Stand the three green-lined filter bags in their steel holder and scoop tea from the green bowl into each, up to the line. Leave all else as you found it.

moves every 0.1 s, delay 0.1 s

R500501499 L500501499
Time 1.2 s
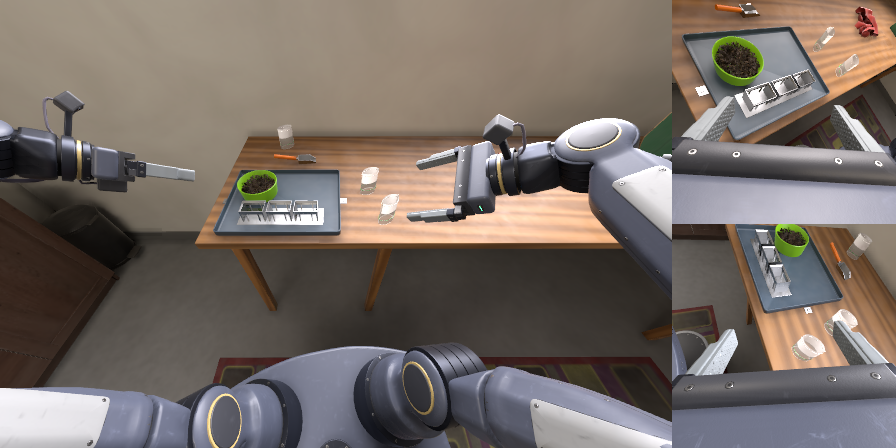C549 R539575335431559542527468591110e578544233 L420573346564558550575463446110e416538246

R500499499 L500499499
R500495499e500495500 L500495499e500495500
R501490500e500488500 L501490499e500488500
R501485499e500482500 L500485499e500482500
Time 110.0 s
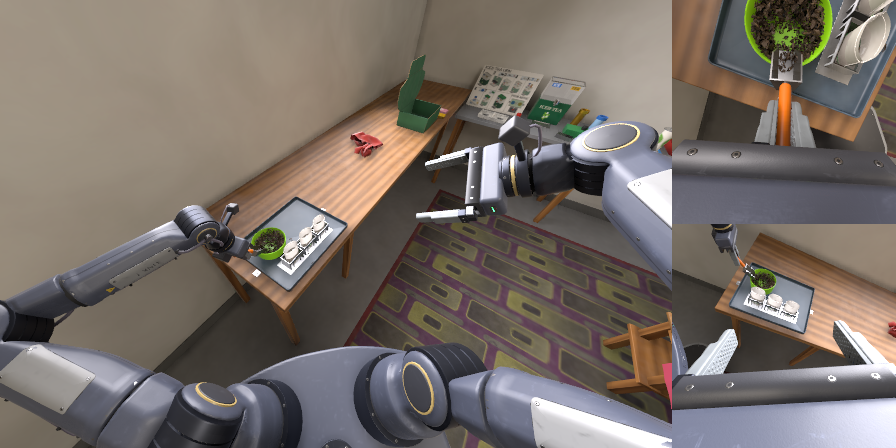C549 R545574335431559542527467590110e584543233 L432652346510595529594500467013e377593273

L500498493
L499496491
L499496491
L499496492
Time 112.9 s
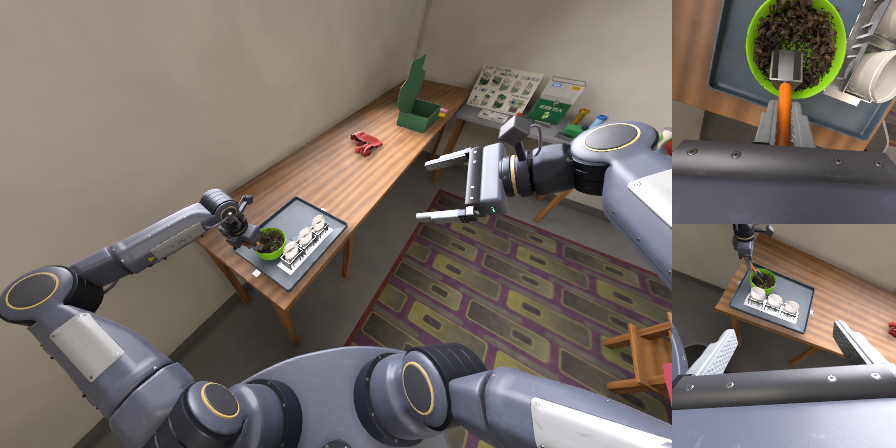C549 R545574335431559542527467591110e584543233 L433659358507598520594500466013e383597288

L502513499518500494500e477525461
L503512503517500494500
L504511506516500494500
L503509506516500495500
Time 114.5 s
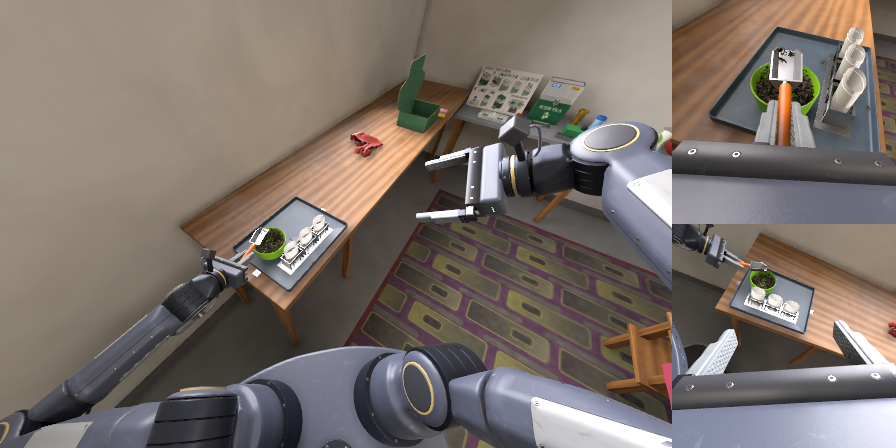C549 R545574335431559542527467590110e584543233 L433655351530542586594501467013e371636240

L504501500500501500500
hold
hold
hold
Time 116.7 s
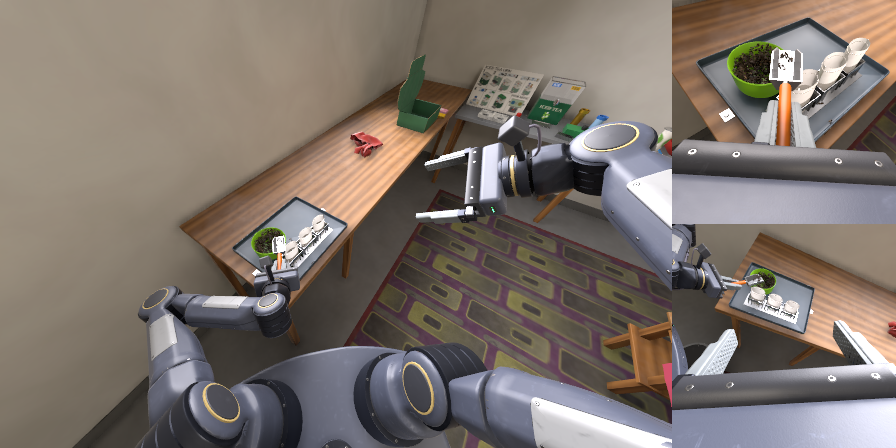C549 R545574335431559542527467590110e584543233 L461652341483550585598498521013e399645302

L522499496497485500500e541388535
L525498496497482499500e552411524
L528498497497482499500e550441513
L530498497496481499500e547457507
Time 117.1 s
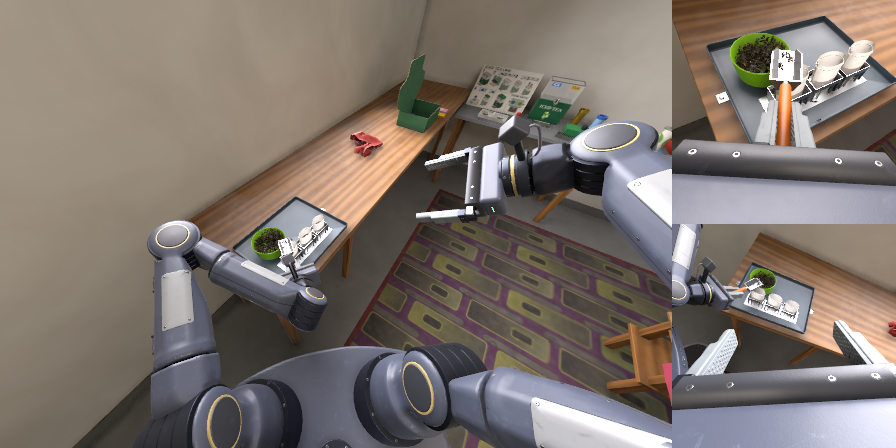C549 R545574335431559542527467591110e584543233 L468652340468553579592499539013e420603321

L530499498496481499500e541471502
L528498499496483498500e530477498
L520497500492488495500e506477493
L511495501489493491500e480477489
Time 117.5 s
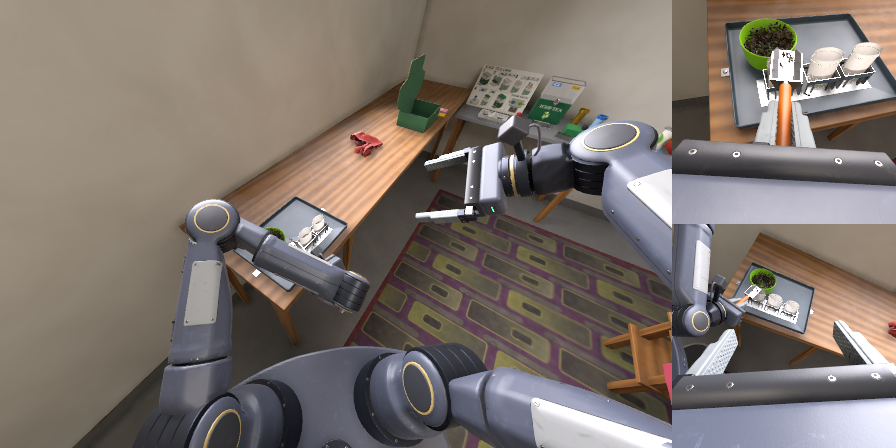C549 R544573335431559542527467591110e584543233 L481650339448559562577500564013e445589324

L503494502487497488500e464476485
L499492503486499487500e456475481
L498489504486500487500e453475477
L497488505486500487500e454480476
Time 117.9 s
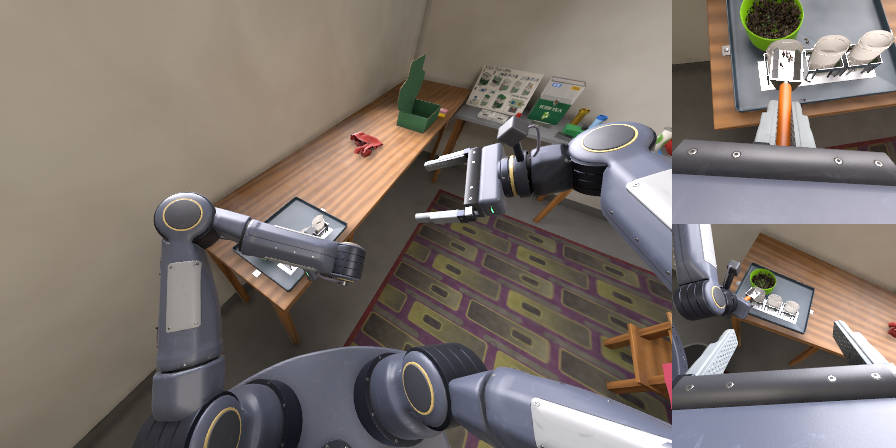C549 R544574335431559542527467590110e584543233 L482647341457578546574500568013e439581319

L497487506487500488500e454488478
L495487507487500487500
L495488507487500487500
L494488508486500487500
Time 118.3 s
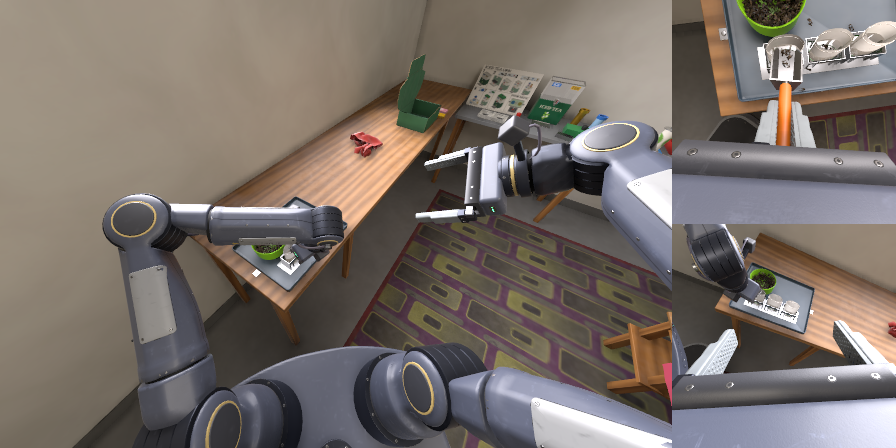C549 R544573335431559542527467591110e584543233 L480641343474592529574500568013e426576313

L494489509486500488500
L493490510487500487500
L492491509487500487500
L491492510487500487500
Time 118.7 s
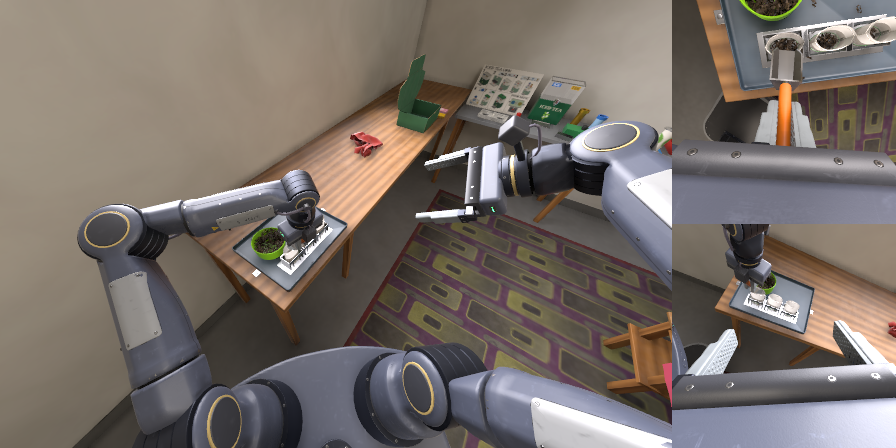C549 R545574335431559542527467591110e584543233 L476637347492599509574499568013e416579310

L492493511486500488500
L492494510488500489500e479519496
L494495508490500491500
L496498505494500494500
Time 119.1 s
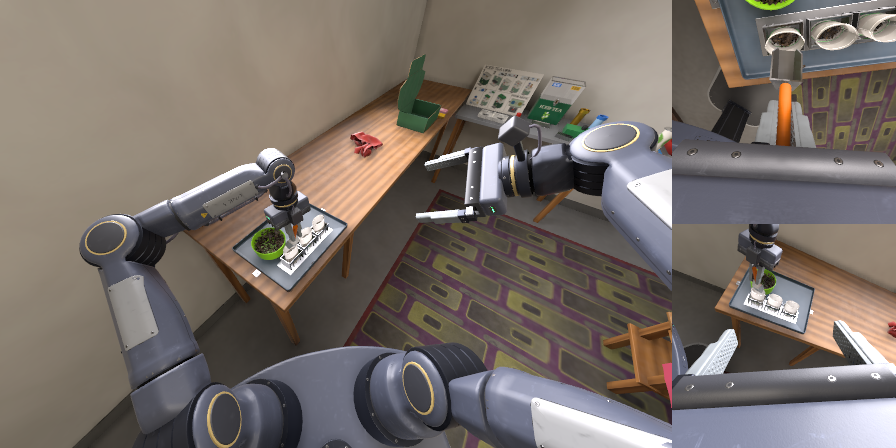C549 R545574335431559542527467590110e584543233 L472634351510599490573499568013e410586310

L499500502497500497500
L501500500499500500500
L502501499502500502500
L503501498504500504500
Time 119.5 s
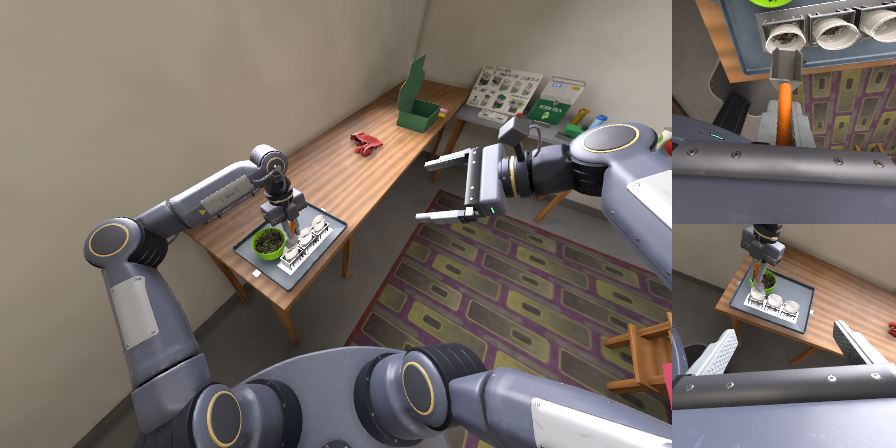C549 R545574335431559542527467590110e584543233 L471633352514598486573499568013e409588311

L504502497506500506500
L505502496507500507500
L504502497506500506500
L503502498504500504500
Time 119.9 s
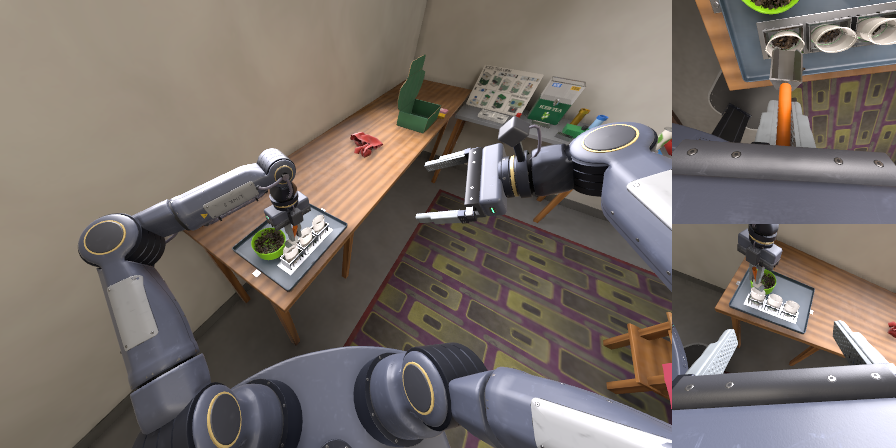C549 R545574335431559542527467590110e584543233 L472634351506600495574499568013e410585310

L502501499
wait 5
L501500500
hold
hold
